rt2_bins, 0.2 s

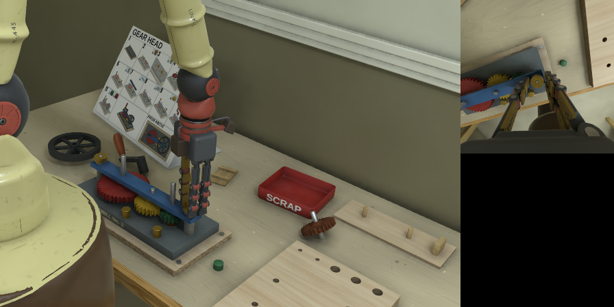R 447 -80 122, -1 0 -100, -40 -92 1, 38. Base. Camera -412 -665 823, 76 44 -48, 54 -84 8

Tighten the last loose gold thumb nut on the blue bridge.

0 128 128 128 129 127 123 213 128 128 128
